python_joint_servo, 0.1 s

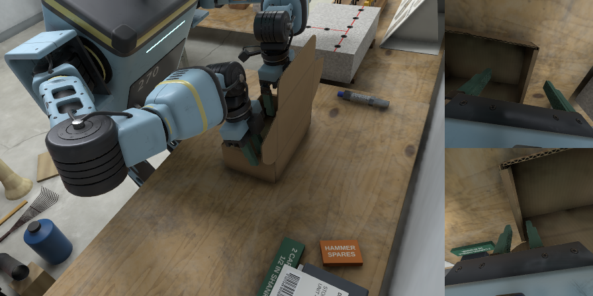R joints 129 37 -103 123 75 -79 90, 469 -130 86, 29 0 -96, 2 100 1, 30. L joints 115 28 -84 115 83 -96 80, 444 86 94, 8 4 -100, 10 99 4, 110. Torso joints 368. Base. Camera 726 -612 658, -42 58 -70, 87 47 -14
right.servo_j([2.253, 0.644, -1.796, 2.147, 1.309, -1.376, 1.566])
right.gripper.move(0.030)
left.servo_j([2.013, 0.489, -1.474, 2.000, 1.453, -1.684, 1.399])
left.gripper.move(0.110)
torso.move(0.368)
base.move(0.000, 0.000, 0.000)

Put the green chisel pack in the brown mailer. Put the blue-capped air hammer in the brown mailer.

right.servo_j([2.330, 0.750, -1.746, 2.200, 1.425, -1.407, 1.357])
left.servo_j([2.056, 0.606, -1.415, 2.047, 1.534, -1.734, 1.340])
torso.move(0.365)
